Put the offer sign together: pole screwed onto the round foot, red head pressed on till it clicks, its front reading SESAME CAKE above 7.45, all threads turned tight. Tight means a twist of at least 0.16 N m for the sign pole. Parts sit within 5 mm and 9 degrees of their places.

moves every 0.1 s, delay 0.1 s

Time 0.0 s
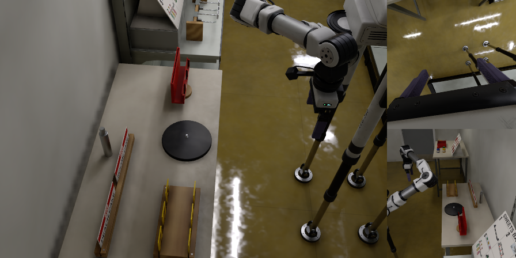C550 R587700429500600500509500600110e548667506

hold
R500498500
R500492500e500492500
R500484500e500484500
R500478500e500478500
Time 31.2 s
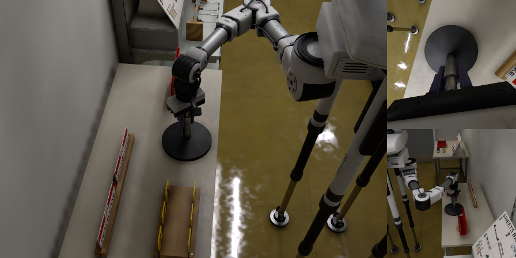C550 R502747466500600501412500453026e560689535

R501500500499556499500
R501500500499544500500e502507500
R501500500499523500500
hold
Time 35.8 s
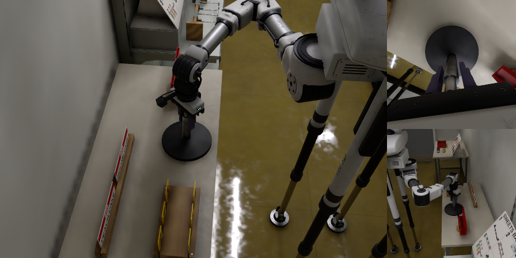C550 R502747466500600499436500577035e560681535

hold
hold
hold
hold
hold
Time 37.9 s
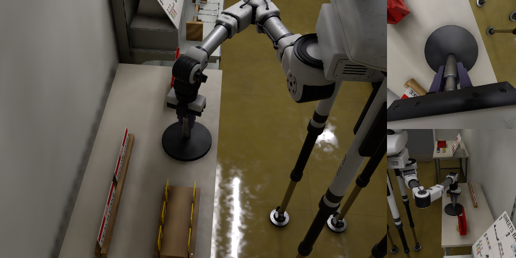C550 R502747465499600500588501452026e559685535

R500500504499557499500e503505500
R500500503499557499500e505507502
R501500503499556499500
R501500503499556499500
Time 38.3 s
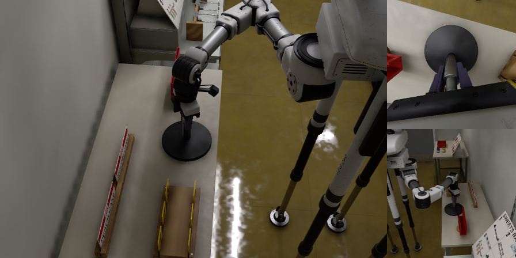C550 R502747465499600500525501403026e559686535

R501500503499556499500
R502500502499556499500e504509501
R502500502499556499500
R502500502499556499500
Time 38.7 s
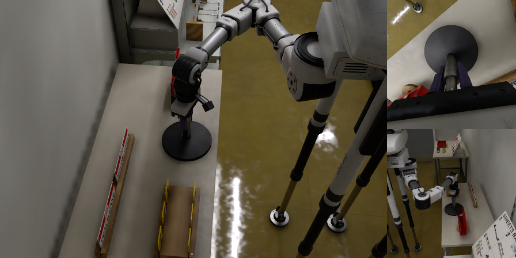C550 R502747466499600501446500416026e559688535

R502500501499556499500
R502500501499556499500
R501500500498556499500
R501500500498556499500e503510500
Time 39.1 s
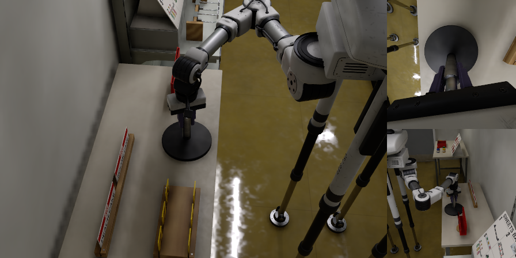C550 R502747466499600501402500482026e560689535

R501500500499544499500
R501500500499522500500
hold
R500500500
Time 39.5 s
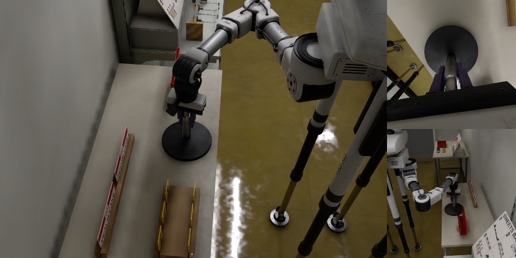C550 R502747466499600501405499531026e560692535

hold
R500500500499500500510
R500500500499500500509
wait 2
R500500500499488500500
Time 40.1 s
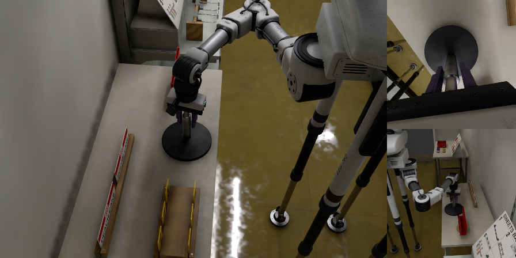C550 R502747466500600500405499531036e560692535

R500500500500466500500
R500500501500450500500
R500500501500445500500
R500500500500444501500e500497500
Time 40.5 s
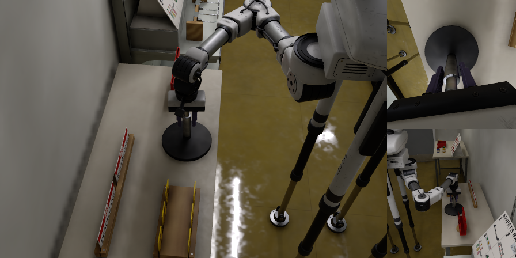C550 R502747466500600500401500490035e560690535

R500500500500444501500
R500500500500444501500
R499500500500444500500
R499501500500444500500
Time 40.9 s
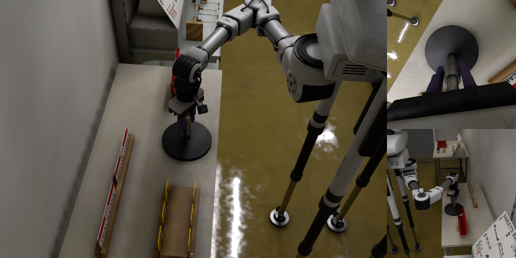C550 R502747466499600500439500421035e560688535

R499501500500444501500
R500500500499444501500e502500500
R500499500500444501500
R500500500500444501500
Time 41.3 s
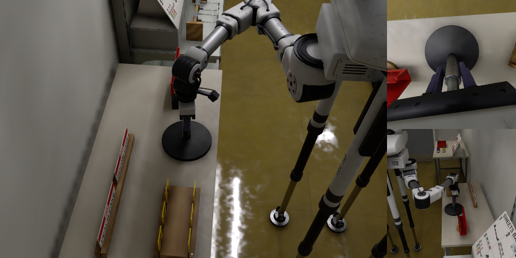C550 R502748466500600500517500401035e560687535

R500501500500444500500e500498501
R500500500500444500500
R500500499500444501500
R500499499500444501500
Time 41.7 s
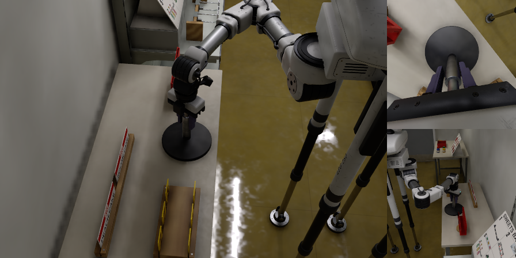C550 R502748466500600500583500445035e560685535

R500500499500445501500
R500500500500445500500e500499501
R500500500500444500500
R500500500500444500500
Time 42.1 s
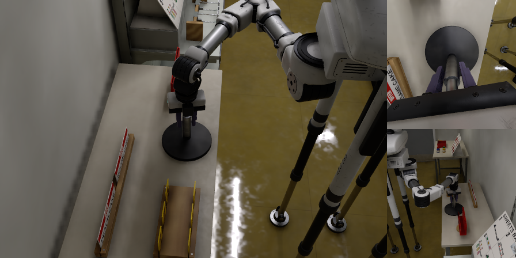C550 R502748466499600500597501523035e560684535

R501500500500444501500
R501500500500444501500
R500500500500444501500e500501500
R500500499500444500500
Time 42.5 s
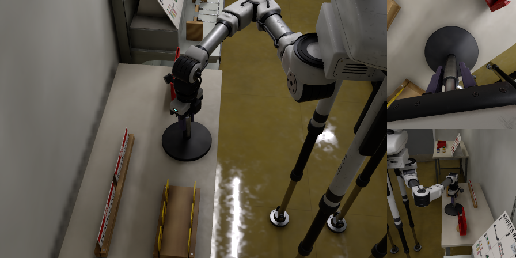C550 R502748466499600500550500587035e560682535

R500500500500444500500
R500500500500444501500
R500500500500444501500e501499500
R501500500500456500500
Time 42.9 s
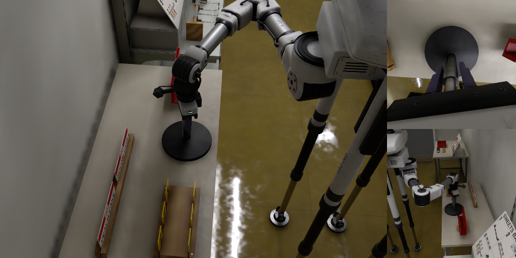C550 R502748466500600500470500596035e559681535

R501500500500478500500
R500499501
hold
hold
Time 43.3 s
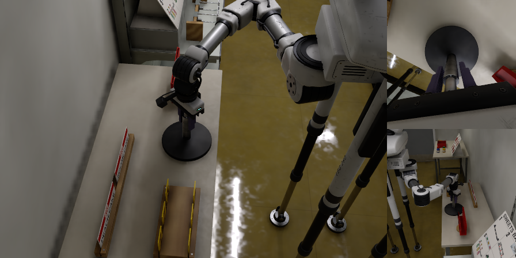C550 R502748466499600500435500576035e560681535

hold
R500500500500500500482
hold
hold
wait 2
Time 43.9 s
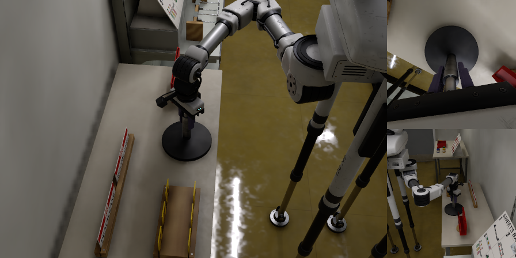C550 R502748466500600500435500576027e560681535

hold
R500500500500504499500
R500500500500521499500
R499500500500540499500
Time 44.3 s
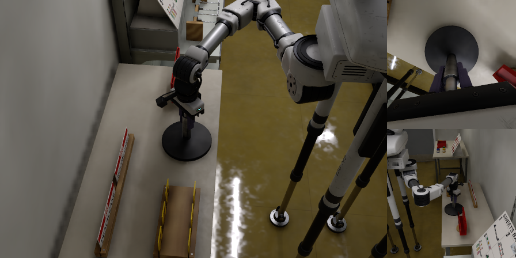C550 R502748466499600500440500580026e560681535

R499500500500550499500
R499501500499552499500e499503499
R499501500499553499500
R498501501499553499500
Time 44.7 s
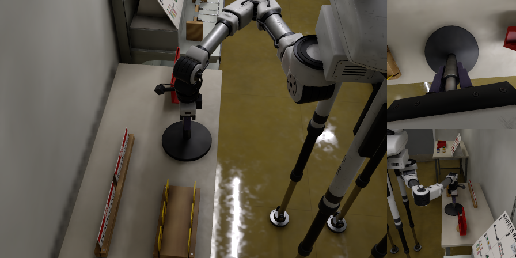C550 R502748465499600500507500600026e559681535

R498501501499552499500
R498501501499552499500e501505501
R498501501498553499500
R498501502498553499500
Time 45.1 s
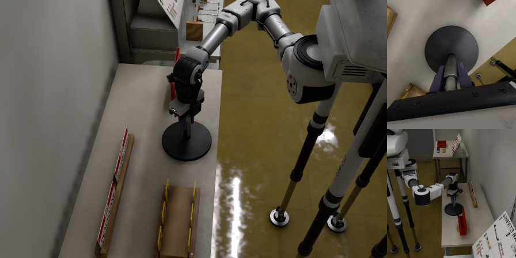C550 R502748465499600501574500568026e559681535

R498501502498553499500
R498501502499553500500e502504501
R498502503499552500500
R499502503499553500500
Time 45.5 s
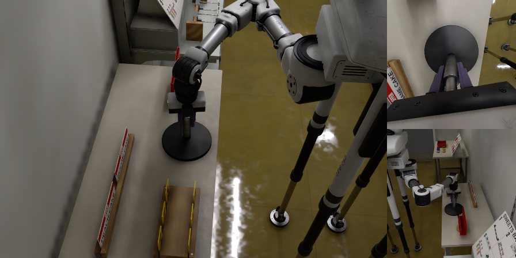C550 R502748465499600500600501499026e559682535

R499502503499554500500
R499502502499551500500
R498502501500533500500
R498502501500514499500
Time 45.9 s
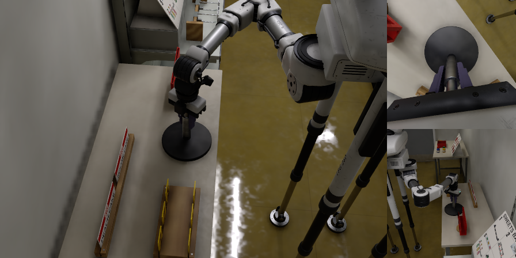C550 R502748466498600500575501434026e560683535

hold
hold
R498501501500502500538
hold
hold
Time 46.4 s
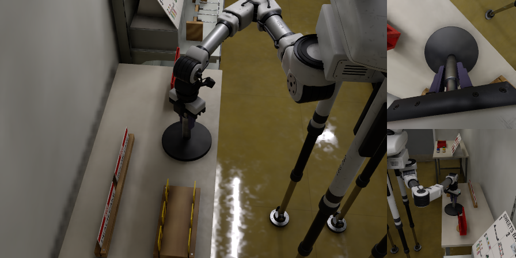C550 R502748466499600500573501431026e560682535

R499501500
hold
hold
R500500499500497500500e498504501
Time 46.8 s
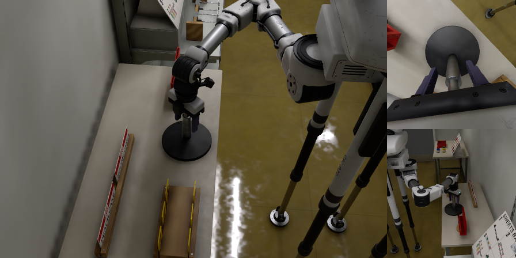C550 R501748466499600500572501430064e560683535

R500500499500477500500
R500499500500460500500
R500490501500468500500
R500478500
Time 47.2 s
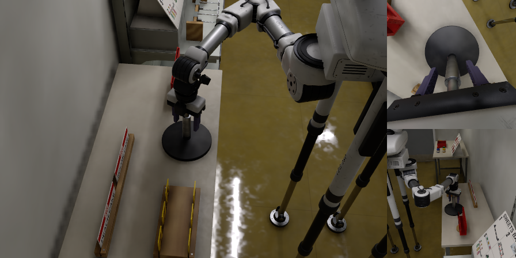C550 R502748466499600500589501454064e560683535

R500465500
R500457501
R499459505500500500500
R499467512500499500500e509489500
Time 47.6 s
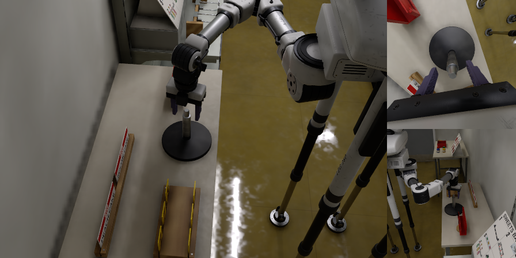C550 R502734466499600499594501465064e560676535

R497480525500497500500
R495491537500495500500
R494498548500493500500
R494501553500493500500
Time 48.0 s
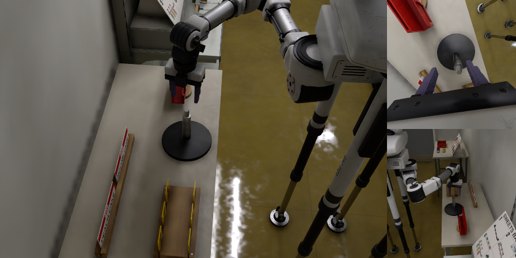C550 R501725476499600499595501469064e568673537

R494501555501493500500
R494501554501492500500
R493500554501492500500
R493501553501493500500
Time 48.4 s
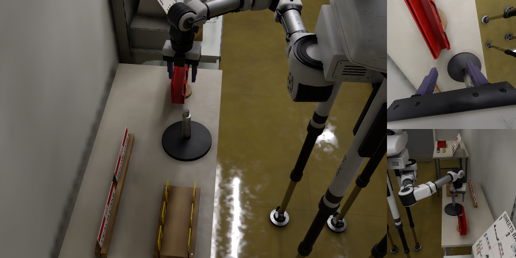C550 R499725499499600499598500480064e579677539

R495502547500494500500
R496504538500495500500
R497509524501497500500
R498514510501498500500
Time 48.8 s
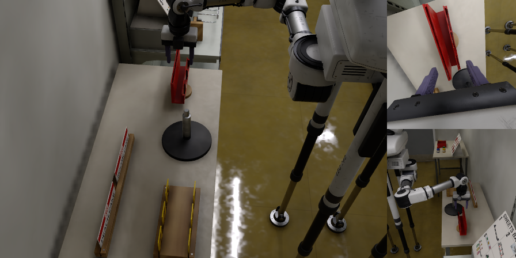C550 R497726519500600499599500489064e584678539

R499510503
R500504501
hold
hold
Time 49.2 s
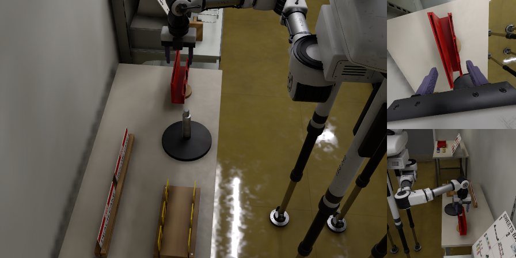C550 R497730521500600500600500491064e585680539

R499504506500501501500
R498509511
R499518509
R499526504
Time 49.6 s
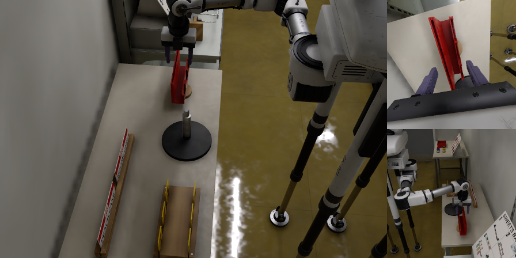C550 R496732524499600500599501490064e585681539

R500533501
R500535501
R500533500
R500528500
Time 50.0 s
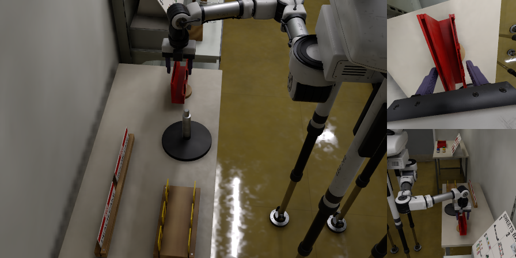C550 R496746525499600500599501490064e586688539

R500522499
R500515500
R500508500
hold
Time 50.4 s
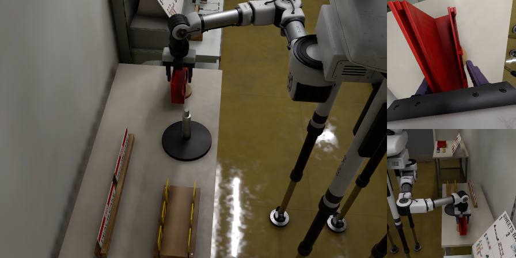C550 R496755525499600500599501490064e586692539

hold
hold
R500500500500500500464
hold
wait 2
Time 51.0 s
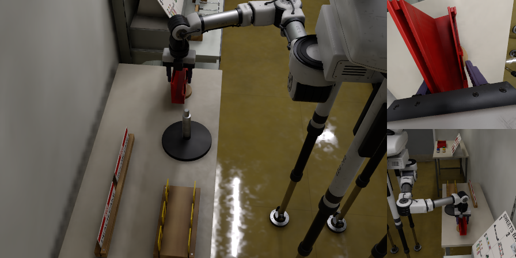C550 R496755525499600500599501490055e586692539

hold
hold
hold
hold
R500489500
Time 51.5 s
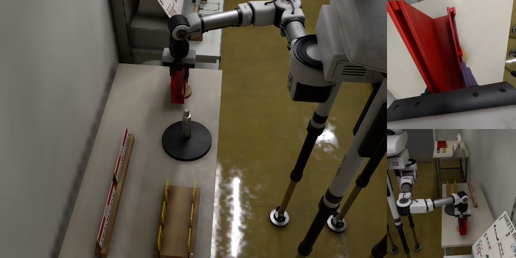C550 R496755525499600500599501490039e585692539

R500477500
R500462498
R500453495
R501449487
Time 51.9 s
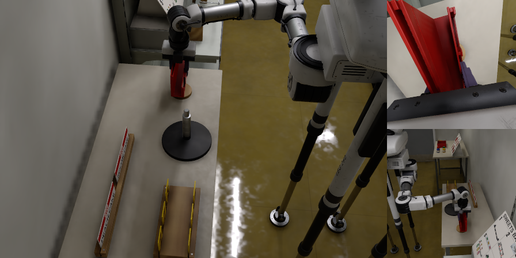C550 R496743524499600500599501490039e586688539

R503452477
R504459466
R504467458
R505476451
